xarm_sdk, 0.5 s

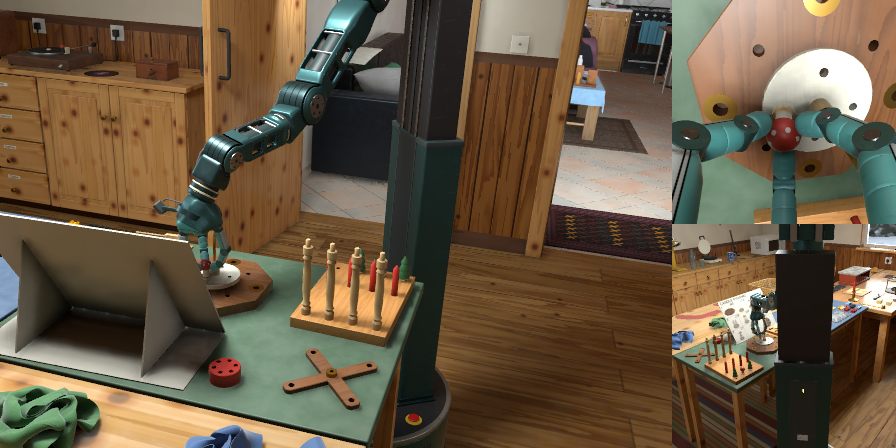R 515 314 867, -9 -12 -99, -90 -42 13, 22, tips 0 -19 152, 16 9 152, -17 10 152. Base. Camera 657 1611 1502, -29 -88 -38, -95 29 5
arm.set_servo_cartesian([514.6, 313.8, 867.1, 172.4, -3.9, -64.4])
arm.set_gripper_position(126)
arm.move_thumb(0.0, -19.4, 151.6)
arm.move_index(16.1, 9.3, 151.5)
arm.move_middle(-17.1, 9.9, 151.6)
base.move(0.0, 0.0, 0.0)

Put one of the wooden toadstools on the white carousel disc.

arm.set_servo_cartesian([513.5, 313.6, 858.2, 172.4, -3.5, -64.4])
arm.set_gripper_position(41)
arm.move_thumb(0.0, -8.0, 146.6)
arm.move_index(2.0, 1.2, 144.3)
arm.move_middle(-2.4, 1.6, 143.9)
